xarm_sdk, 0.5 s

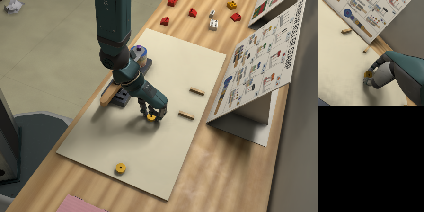R 469 -274 24, 0 0 -100, 81 -59 0, 11, tips 15 28 124, 15 65 125, 6 43 71. Base. Camera 289 -805 763, 22 59 -78, 97 -24 10
arm.set_servo_cartesian([468.7, -274.4, 24.0, -179.7, -0.1, 54.2])
arm.set_gripper_position(95)
arm.move_thumb(14.8, 28.3, 124.2)
arm.move_index(15.1, 64.6, 125.0)
arm.move_middle(6.4, 43.3, 70.7)
base.move(0.0, 0.0, 0.0)

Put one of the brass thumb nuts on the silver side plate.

arm.set_servo_cartesian([468.8, -274.5, 31.9, -179.7, 0.0, 54.1])
arm.set_gripper_position(0)
arm.move_thumb(17.0, 45.3, 119.4)
arm.move_index(18.1, 48.1, 120.0)
arm.move_middle(6.5, 43.4, 64.7)
base.move(0.2, 0.0, 0.0)
